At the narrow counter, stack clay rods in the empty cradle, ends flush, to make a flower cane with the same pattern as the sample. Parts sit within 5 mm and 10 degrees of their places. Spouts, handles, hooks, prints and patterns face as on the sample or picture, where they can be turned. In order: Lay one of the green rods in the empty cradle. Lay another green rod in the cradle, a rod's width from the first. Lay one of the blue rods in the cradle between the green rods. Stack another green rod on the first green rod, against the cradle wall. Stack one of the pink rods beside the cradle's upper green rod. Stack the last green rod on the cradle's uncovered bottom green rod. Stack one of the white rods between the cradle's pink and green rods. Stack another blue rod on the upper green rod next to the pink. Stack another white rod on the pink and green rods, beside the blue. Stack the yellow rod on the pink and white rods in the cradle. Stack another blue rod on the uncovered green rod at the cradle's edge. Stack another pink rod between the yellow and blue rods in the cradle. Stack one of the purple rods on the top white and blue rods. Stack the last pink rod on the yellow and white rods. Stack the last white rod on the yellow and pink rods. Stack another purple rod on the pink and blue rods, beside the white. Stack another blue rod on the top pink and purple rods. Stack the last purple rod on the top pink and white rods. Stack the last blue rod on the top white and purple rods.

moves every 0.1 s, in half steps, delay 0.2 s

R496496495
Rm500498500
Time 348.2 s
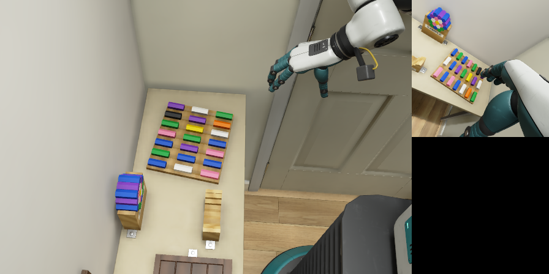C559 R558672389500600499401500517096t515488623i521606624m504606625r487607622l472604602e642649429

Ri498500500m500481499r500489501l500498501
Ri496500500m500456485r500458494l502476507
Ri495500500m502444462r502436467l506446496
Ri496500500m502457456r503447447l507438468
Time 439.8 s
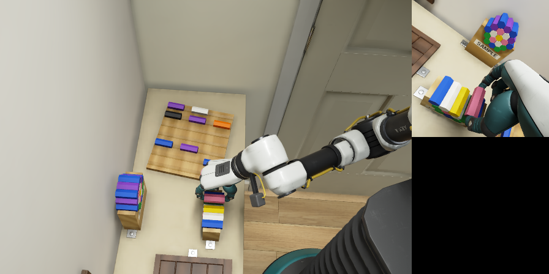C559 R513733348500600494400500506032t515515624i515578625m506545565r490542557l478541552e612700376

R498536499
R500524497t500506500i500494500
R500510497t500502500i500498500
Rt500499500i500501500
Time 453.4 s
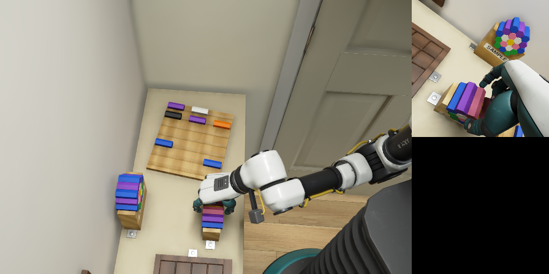C559 R512736341500600495400500505041t515508625i515585625m506544568r490541559l478540554e612705361

R501486498r500499505l500500502
R500470500r500500502
R496454512m500500501r500500502l500500502
R488446529500502500500l501500502
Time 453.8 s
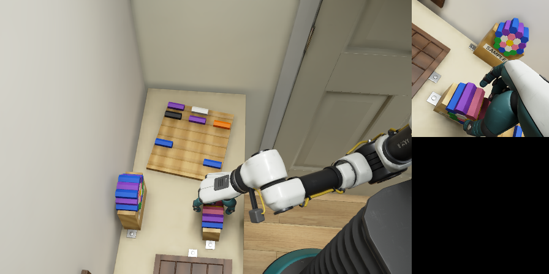C559 R512733341499600495400500505042t515508625i515586625m506543573r490540565l478540557e612705362

R477466560501504498500
R468494586501504498500
R462514601501504498500l500500501
R461520606500506500500
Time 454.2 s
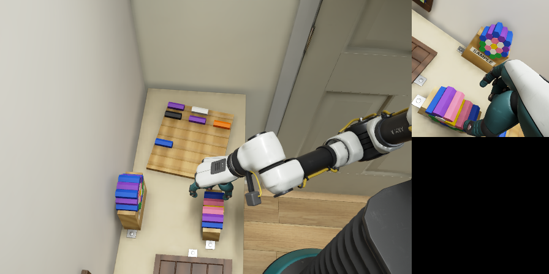C559 R508727352500600495400500507042t515508625i515586625m506543574r490540566l479540558e605697382

R462520601500506500500
R463520602502506501500
R466520602502506501500
R472522604502506501500
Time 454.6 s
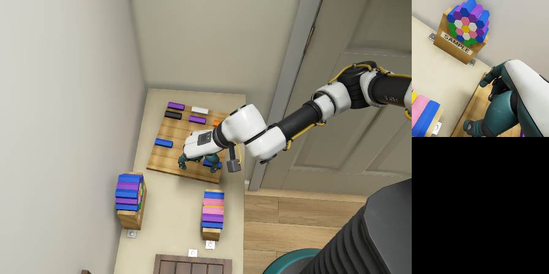C559 R501731371500600495401501511042t515508625i515586625m506543574r490540566l478540559e601682401

R485522606502506501500
R498524609502506501500
R511524608503506500500
R518524609
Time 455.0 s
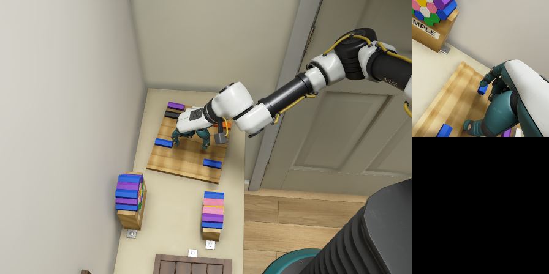C559 R497737396499600496401500515042t515508625i515586625m506543574r490540566l478540559e596663414

R521522608502506501500
R519522607500506500500
R518520599500506500500
R516518585503504500500
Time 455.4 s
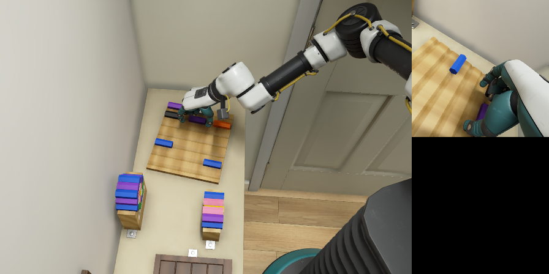C559 R500742416499600497402500518042t515508625i515586625m506543574r490540566l478540559e595655418

R513518562
R510516540502502501500
R507508518500502500500
R503500502
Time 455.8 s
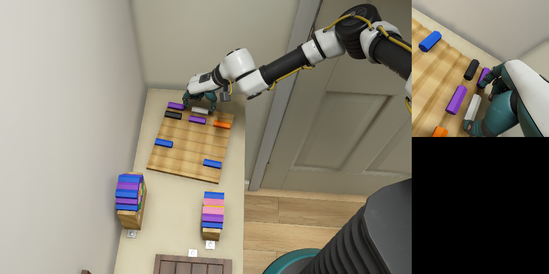C559 R502746432499600497402500521042t515508625i515586625m506543574r490540566l478540559e595655417

hold
hold
hold
hold
hold
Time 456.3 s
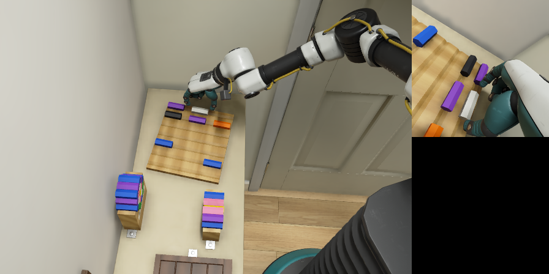C559 R503748434500600497402500521042t515508625i515586625m506543574r490540566l478540559e595657417

R504492495
hold
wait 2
R502512497
R502528497t500504500i500495500
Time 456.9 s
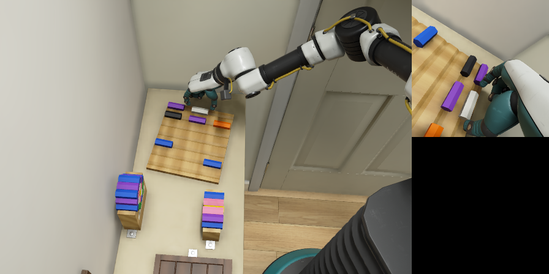C559 R503747433499600497402500521042t515508625i515586625m506543574r490540566l478540559e595657417

R501532496
R501522496i500495500
R501510496t500503500i500495500
Rt500503500i500495500
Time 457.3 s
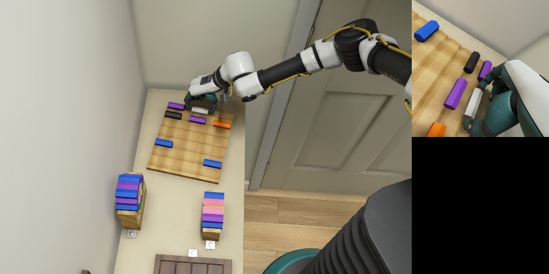C559 R503753433500600497402500521036t515511625i515581625m506543574r490540566l478540559e596665413

Rt500503500i500495500
Rt500501500i500499500
R502484497t500505499i500495499m500500499r500500499l501500499
R502470494t500507499i501493499m500500497r500500497l501500497
